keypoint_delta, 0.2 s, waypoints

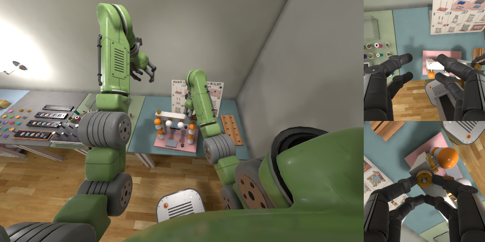R 61 584 455, 0 100 0, -67 -1 -75, 19, tips 17 -17 146, 18 18 146, -18 5 141, -18 -5 142. L -177 361 518, 6 94 34, 99 0 -17, 40, tips 19 28 146, 18 -27 146, -18 -28 146, -18 28 146. Base. Camera 1661, 0 82 57, 100 0 0

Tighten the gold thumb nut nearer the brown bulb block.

R501500502496499487509500515t501524489i500466483m500481489r500520488 L500500500505500499496500500t500500500i500500500m500500500r500500500 B500500500
